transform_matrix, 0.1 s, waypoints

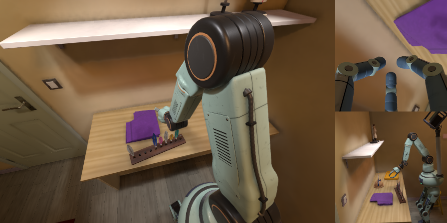R 509 20 260, 78 -1 -62, -13 97 -18, 20, tips 0 -18 147, 16 9 147, -15 9 146. Base. Camera 42 179 834, 60 -26 -76, -40 -92 0
matrix: -0.606 -0.134 0.785 0.509 -0.226 0.974 -0.008 0.020 -0.763 -0.182 -0.620 0.260; gripper: 0.020; thumb: 0.000 -0.018 0.147; index: 0.016 0.009 0.147; middle: -0.015 0.009 0.146
base: 0.000 0.000 0.000

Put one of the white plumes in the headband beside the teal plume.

matrix: -0.605 -0.121 0.787 0.476 -0.263 0.963 -0.055 0.090 -0.751 -0.241 -0.615 0.273; index: 0.015 0.008 0.146; middle: -0.016 0.009 0.146
